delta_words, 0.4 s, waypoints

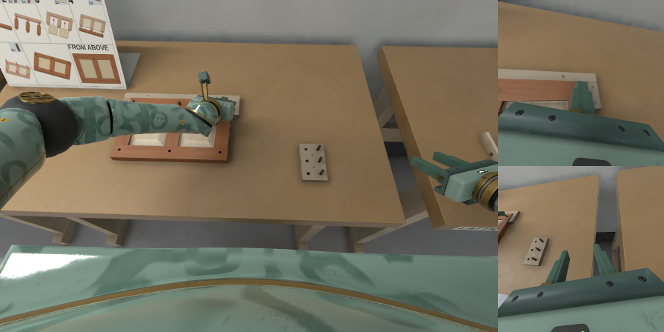R 406 463 261, -20 58 79, 97 1 24, 46. L -79 560 529, 19 56 81, 97 0 -23, 0. Base. Camera 1469, 0 88 47, 100 0 0

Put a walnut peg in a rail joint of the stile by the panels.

R right 0 L right 7 up 26 near 4 tipnear 1
